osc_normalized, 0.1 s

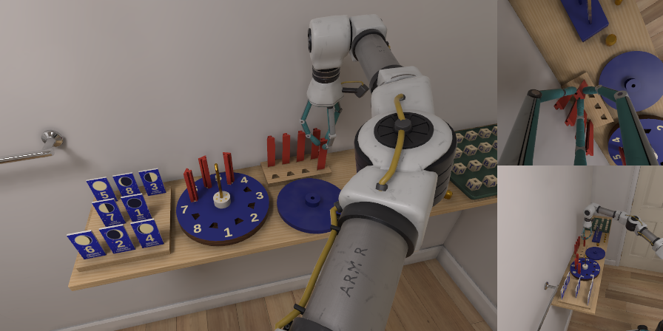R 697 -608 110, 10 -12 -99, -42 89 -15, 14, tips 0 -15 199, 11 6 200, -10 7 200. Base. Camera 101 -262 592, 75 -17 -64, -27 -96 -7

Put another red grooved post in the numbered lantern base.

[0.000, 0.000, 0.028, 0.000, 0.000, 0.000, 1.00, 0.000, 0.000, 0.000, -0.007, -0.005, -0.005, 0.000, 0.000, 0.000, 0.000, 0.000, 0.000]
